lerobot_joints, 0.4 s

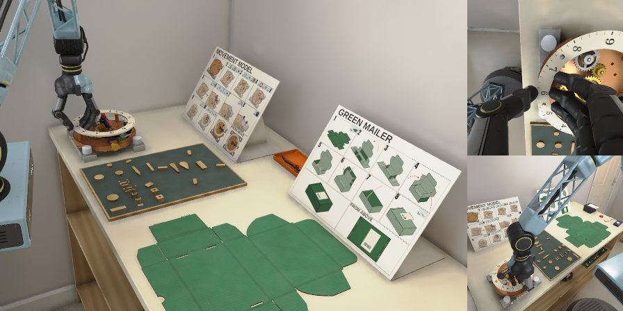R joints -46 34 26 112 -22 39 74, 298 556 90, -1 0 -100, 98 20 -1, 17, tips 0 -24 175, 30 23 178, 0 16 178, -30 22 178. Torso joints 524. Base. Camera 290 -1027 804, 29 83 -47, 95 -31 5
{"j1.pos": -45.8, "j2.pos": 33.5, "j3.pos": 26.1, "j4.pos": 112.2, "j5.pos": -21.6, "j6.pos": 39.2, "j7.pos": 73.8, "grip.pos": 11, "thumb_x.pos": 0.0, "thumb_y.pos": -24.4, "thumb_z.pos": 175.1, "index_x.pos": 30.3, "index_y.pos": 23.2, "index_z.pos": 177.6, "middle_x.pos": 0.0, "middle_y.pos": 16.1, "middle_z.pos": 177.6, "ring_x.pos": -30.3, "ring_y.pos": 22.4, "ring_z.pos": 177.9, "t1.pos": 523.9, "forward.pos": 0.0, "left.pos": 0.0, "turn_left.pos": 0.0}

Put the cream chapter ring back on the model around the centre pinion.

{"j1.pos": -45.9, "j2.pos": 33.5, "j3.pos": 26.1, "j4.pos": 112.2, "j5.pos": -21.7, "j6.pos": 39.2, "j7.pos": 73.9, "grip.pos": 12, "thumb_x.pos": 0.0, "thumb_y.pos": -25.4, "thumb_z.pos": 175.1, "index_x.pos": 30.3, "index_y.pos": 24.2, "index_z.pos": 177.6, "middle_x.pos": 0.0, "middle_y.pos": 17.1, "middle_z.pos": 177.6, "ring_x.pos": -30.3, "ring_y.pos": 23.4, "ring_z.pos": 177.9, "t1.pos": 523.9, "forward.pos": 0.1, "left.pos": 0.2, "turn_left.pos": 0.0}
